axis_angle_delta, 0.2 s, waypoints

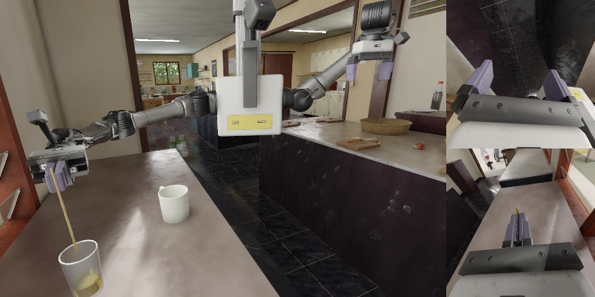R 752 -407 283, 85 51 -14, 51 -86 0, 2. L 353 357 444, 0 0 -100, 0 -100 0, 94. Base. Camera 1119 -77 445, -96 -5 -29, -4 100 -4

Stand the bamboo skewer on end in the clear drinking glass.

right position: 0.4 0.4 -4.4; rotation: 1.00 0.07 0.05 0.1; gripper: 0.0
left position: 0.0 0.0 0.0
base: 0.0 0.0 0.0
